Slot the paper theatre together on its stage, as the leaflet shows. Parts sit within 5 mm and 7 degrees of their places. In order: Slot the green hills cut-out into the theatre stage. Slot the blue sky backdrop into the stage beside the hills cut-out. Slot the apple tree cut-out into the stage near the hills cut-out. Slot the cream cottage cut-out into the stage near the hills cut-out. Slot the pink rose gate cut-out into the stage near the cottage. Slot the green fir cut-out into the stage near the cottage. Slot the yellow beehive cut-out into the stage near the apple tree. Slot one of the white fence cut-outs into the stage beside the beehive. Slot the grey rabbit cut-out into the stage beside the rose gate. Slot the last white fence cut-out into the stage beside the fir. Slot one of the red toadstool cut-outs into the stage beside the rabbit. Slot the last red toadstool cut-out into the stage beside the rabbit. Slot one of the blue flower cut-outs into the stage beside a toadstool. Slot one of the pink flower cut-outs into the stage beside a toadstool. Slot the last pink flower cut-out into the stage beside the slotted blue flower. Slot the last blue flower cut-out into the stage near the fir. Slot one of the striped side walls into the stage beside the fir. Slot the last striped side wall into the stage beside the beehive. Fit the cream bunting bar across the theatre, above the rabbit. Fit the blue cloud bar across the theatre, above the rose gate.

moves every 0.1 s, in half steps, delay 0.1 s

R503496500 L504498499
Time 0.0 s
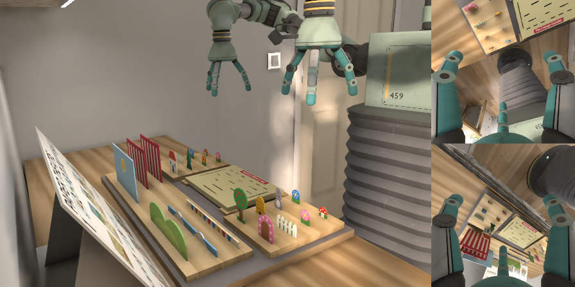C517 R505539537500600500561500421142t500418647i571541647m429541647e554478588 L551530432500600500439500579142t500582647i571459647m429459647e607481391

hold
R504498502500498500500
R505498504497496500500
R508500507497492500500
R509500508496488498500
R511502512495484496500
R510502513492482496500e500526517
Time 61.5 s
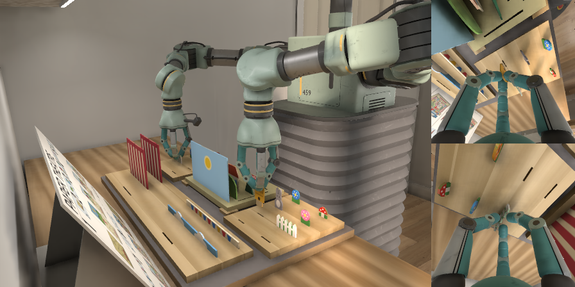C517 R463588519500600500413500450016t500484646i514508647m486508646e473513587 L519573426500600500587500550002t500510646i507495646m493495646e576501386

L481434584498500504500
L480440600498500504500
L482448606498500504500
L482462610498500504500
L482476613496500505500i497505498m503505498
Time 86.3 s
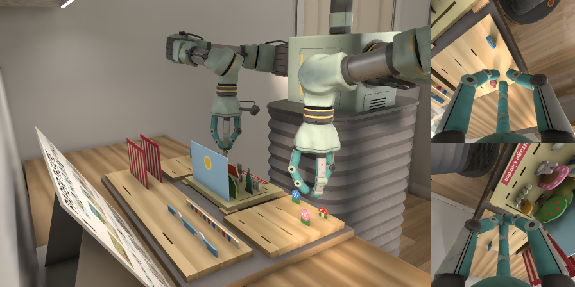C517 R506577492493600497414492450002t500491647i507506646m493506646e470506550 L551582419499600500586501550015t500516647i513492646m487492646e604503377

R552510416495500504500 L514538485500500497500
R539512436 L504534499
R526516458 L501524504
R513518480498500501500 L499512506
R506516495
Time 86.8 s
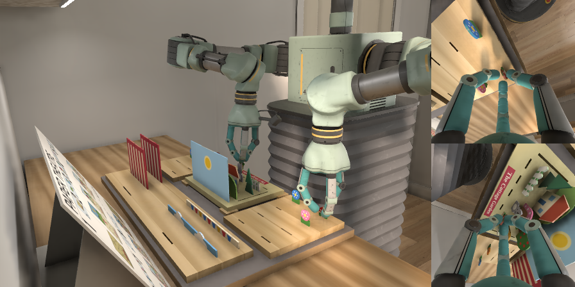C517 R515581477491600495414490450002t500491647i507506646m493506646e474509532 L552590417500600500587500550015t500516647i513492646m487492646e605507377

hold
R502502503
hold
hold
Ri495495496
R500498503
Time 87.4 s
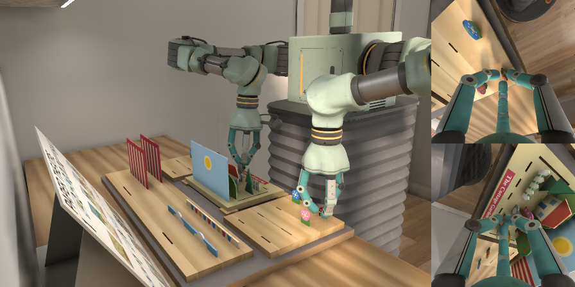C517 R515582477491599495414490450002t500491647i507506646m493506646e474510531 L552590417500600500587500550015t500516647i513492646m487492646e605507377

hold
hold
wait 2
R499498506 L501496504
L499496506
hold
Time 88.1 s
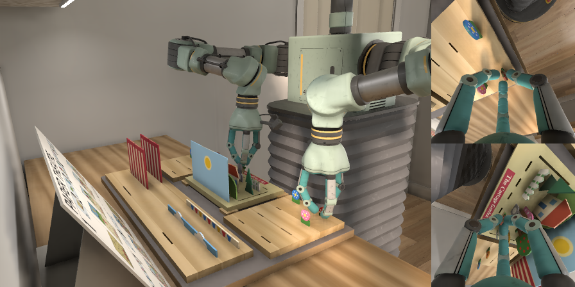C517 R515582477491599495414490450002t500491647i507505645m493505646e474510532 L552590417500600500586500550015t500516647i513492646m487492646e604507377

R501498504
hold
hold
R508506504
R511514504
R509516506
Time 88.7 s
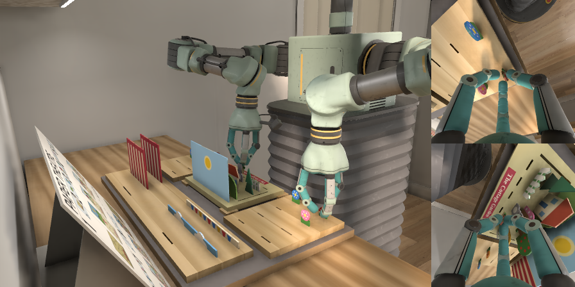C517 R515583478491599495414490450002t500491647i507505645m493505646e474511531 L552590417500600500587500550015t500516647i513492646m487492646e604507377

R504512505
R499510506
R496508505498500501500
R497508502495500506500
R497510500491500514500
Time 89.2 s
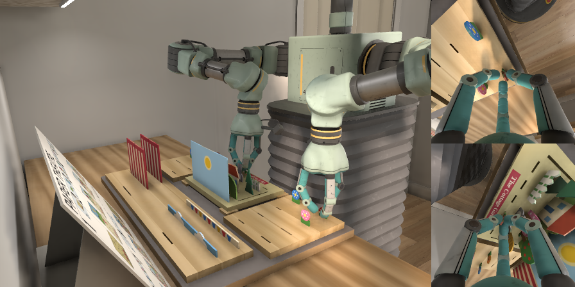C517 R515586478490599494414489450002t500491647i507505645m493505646e474513531 L552590417500600500586500550015t500516647i513492646m487492646e604507377

R500512500490500520500
R500512500490500520500
R501508502492500513500
hold
hold
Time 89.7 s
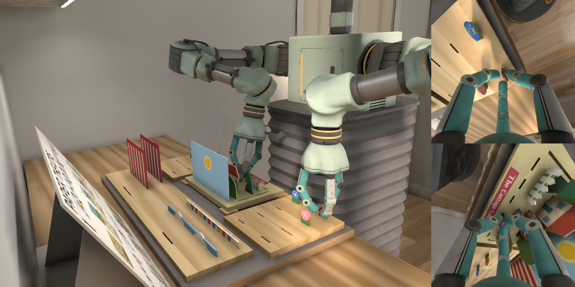C517 R515589478478597488416475452002t500491647i507506645m493506646e475512527 L552590417500600500586500550015t500516647i513492646m487492646e604507377

hold
R500498503t500505498i496496498m504496498 L502500503t500495500i497502500m504503500
Rt500501498i501498499m500498499
R498496501t500496500i505501501m495501501 L502500503t500495500i497503500m504503500
R497496500t500494500i506502501m494502501 Lt500495500i497503500m505502500
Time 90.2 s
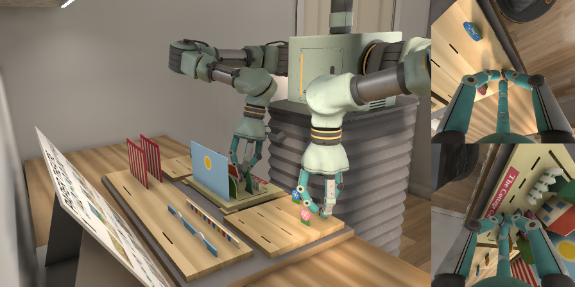C517 R515589478478597487416475452004t500490647i507506646m493506646e475512527 L552590417500600500587500550008t500512647i511493646m489494647e604508377

R500488503t500495500i506502501m493502501e500500503 L501490504t500500499i497502501m501500500
R504478505m496501501e498494507 L502480503t500498498i499501499m502502498
R506468508m499500500 L500464503t500494497i495503496m506505496
R501462514 L501456504t500493497i495504496m506505496
R482460533500500497500 L492448516
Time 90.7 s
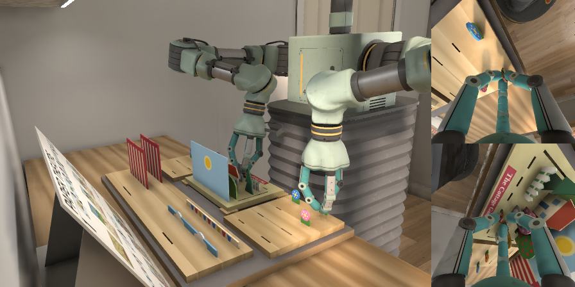C517 R515585478478597487416474452016t500484647i514508646m486508647e475509529 L552586418500600500587500550003t500510646i508494646m492495646e606505377

R462464556504500495500 L481448532m504504497
R441472581506500491500i500499500 L460452557500500503500
R427478592506500488500 L446458578498500504500m503505498
R418484598508500487500 L441472594496500505500
R417488597509500486500 L442484603496500505500
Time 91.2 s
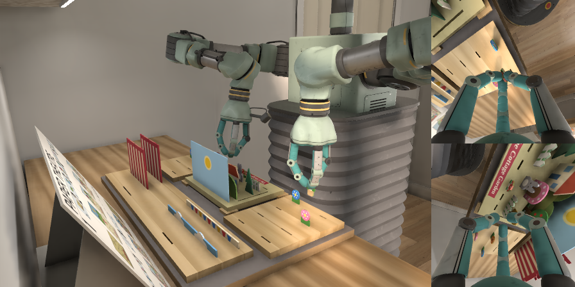C517 R503578494484598491415481451016t500484647i514508647m487508647e470505557 L544575428498600499586502550003t500510646i508495645m493495646e590498382

R419492595509500486500 L447496607496500505500
R419498595509500486500 L447504607498500507500
R418504594508500487500 L448512604498500507500
R421508591508500487500 L446514602499500506500
R436514575506500491500 L446514595499500506500i498504498
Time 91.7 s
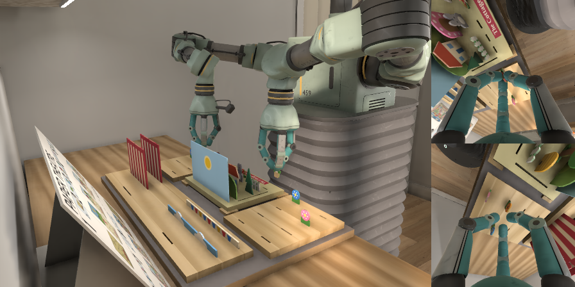C517 R483578516496600497413495450016t500484647i514507646m487508647e474506588 L530576453494600496586508550003t500510646i508495645m493495646e560498397

R455522556505500494500 L448514584
R477532530 L459516563498500504500
R493536510 L473518540
R502532499 L487518520
R503524498 L498516507
